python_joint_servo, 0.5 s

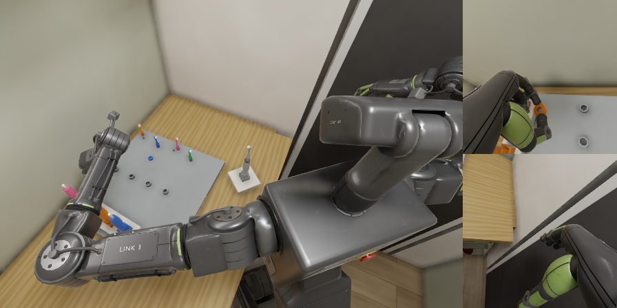R joints 69 105 -28 137 -70 79 -156, 285 -317 350, 0 0 -100, 96 29 0, 96, tips 15 -12 123, 21 106 124, 4 106 125, -13 107 122, -28 104 102. L joints 48 80 -49 105 44 -89 105, 452 535 161, 20 -2 -98, -17 -98 -1, 7, tips 18 -31 106, 18 -61 108, 6 -44 63, -10 -43 57, -22 -42 51. Torso joints 422. Base. Camera -83 285 848, 54 -22 -81, -31 -95 5
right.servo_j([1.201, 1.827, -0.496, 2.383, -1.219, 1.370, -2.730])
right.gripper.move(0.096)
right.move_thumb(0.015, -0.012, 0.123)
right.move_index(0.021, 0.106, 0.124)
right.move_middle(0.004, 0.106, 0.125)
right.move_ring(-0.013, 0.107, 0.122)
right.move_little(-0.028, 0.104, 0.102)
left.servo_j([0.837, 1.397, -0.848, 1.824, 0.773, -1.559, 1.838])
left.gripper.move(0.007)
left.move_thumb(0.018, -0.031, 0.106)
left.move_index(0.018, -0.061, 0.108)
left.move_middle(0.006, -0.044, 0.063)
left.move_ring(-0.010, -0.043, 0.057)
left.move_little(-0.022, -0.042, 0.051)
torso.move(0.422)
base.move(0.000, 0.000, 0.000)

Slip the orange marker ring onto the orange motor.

right.servo_j([1.200, 1.825, -0.492, 2.382, -1.219, 1.374, -2.728])
left.servo_j([0.814, 2.049, -1.047, 2.153, 1.059, -0.983, 1.647])
left.gripper.move(0.000)
left.move_thumb(0.018, -0.034, 0.104)
left.move_index(0.019, -0.055, 0.105)
left.move_middle(0.006, -0.045, 0.062)
left.move_ring(-0.010, -0.043, 0.056)
left.move_little(-0.021, -0.042, 0.051)
